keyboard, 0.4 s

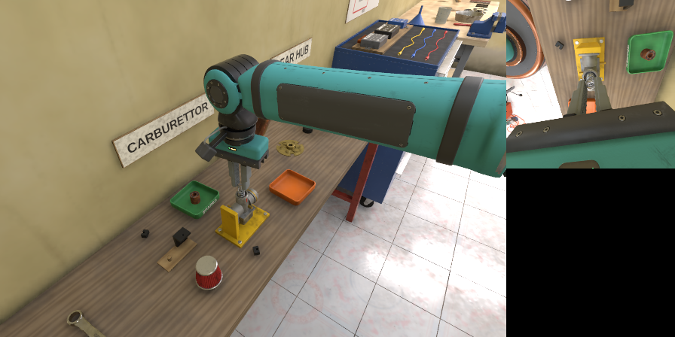R -33 419 453, 0 100 0, -90 0 44, 14. Camera 563, -1 64 77, 100 1 0

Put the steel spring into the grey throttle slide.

> f10 x4
